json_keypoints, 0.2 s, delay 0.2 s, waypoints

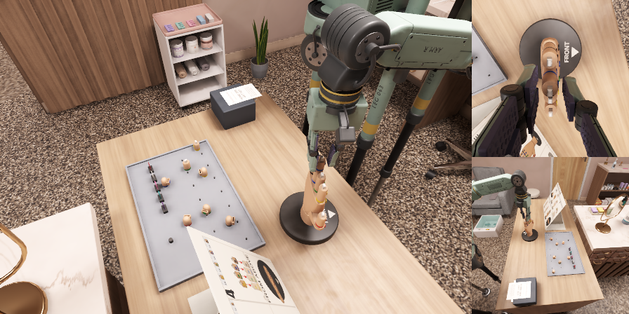R 489 312 209, 1 1 -100, -87 49 0, 25. Base. Camera 815 594 658, -30 -61 -74, -88 47 -3
{"arm": {"points": [487.9, 311.5, 329.3, 508.3, 301.1, 209.4, 468.9, 323.2, 209.3]}, "base": [0.0, 0.0, 0.000]}

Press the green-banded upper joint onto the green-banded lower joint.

{"arm": {"points": [493.4, 303.4, 362.7, 513.9, 293.1, 242.7, 474.5, 315.2, 242.6]}, "base": [0.2, -0.3, 0.000]}
